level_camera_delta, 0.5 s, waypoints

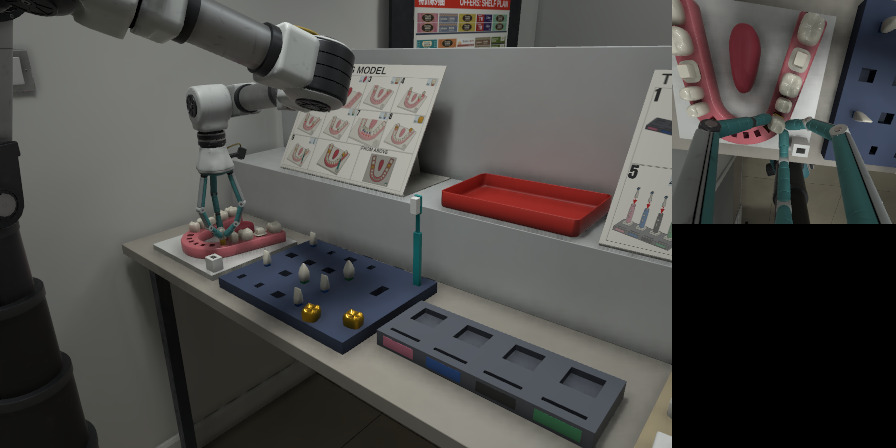R -274 414 1055, 0 100 0, 40 0 -92, 16, tips 0 -27 200, 7 4 199, -8 4 199. Base. Camera 466, -1 36 93, 100 3 0

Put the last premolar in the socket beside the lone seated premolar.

R500513500500500500485t500508499i495495497m505494497 B500500500
